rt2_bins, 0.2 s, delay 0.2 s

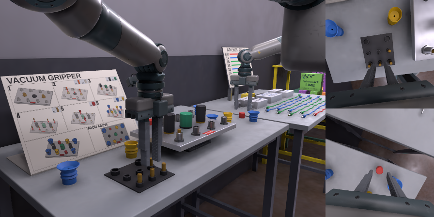R 490 -472 55, 0 0 -100, -98 -21 0, 52. L 351 331 63, 0 0 -100, 1 -100 0, 30. Base. Camera -118 797 340, 66 -72 -21, -74 -68 0

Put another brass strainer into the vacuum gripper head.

0 128 128 128 128 128 128 151 129 127 121 128 128 128 195 128 128 128
